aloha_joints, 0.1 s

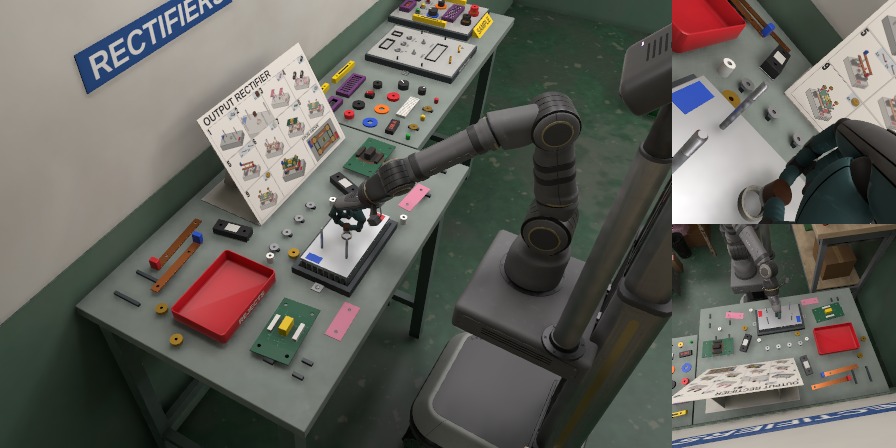R joints -4 6 25 118 -40 28 57, 462 182 69, 0 0 -100, 100 5 0, 7, tips 15 25 90, 15 51 92, 5 38 53. Torso joints 421. Base. Camera -17 999 1032, 37 -60 -71, -85 -53 0
[-0.076, 0.108, 0.443, 2.052, -0.702, 0.494, 0.993, 0.08, 0.015, 0.025, 0.090, 0.015, 0.051, 0.092, 0.005, 0.038, 0.053, 0.421, 0.000, 0.000, 0.000]

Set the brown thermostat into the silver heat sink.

[-0.087, 0.124, 0.436, 2.063, -0.747, 0.478, 1.041, 0.00, 0.015, 0.032, 0.087, 0.016, 0.044, 0.088, 0.005, 0.037, 0.053, 0.421, 0.000, 0.000, 0.000]
